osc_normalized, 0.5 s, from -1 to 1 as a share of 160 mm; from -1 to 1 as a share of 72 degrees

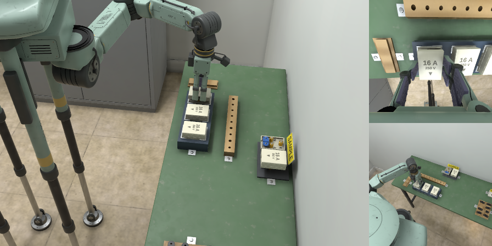R 606 67 75, -5 -5 -100, -18 -98 6, 53. Base. Camera 502 -1036 993, 3 72 -70, 100 -4 1

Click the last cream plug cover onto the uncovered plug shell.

[0.015, 0.009, -0.032, 0.026, -0.025, 0.000, 0.26, 0.000, 0.000, 0.000]
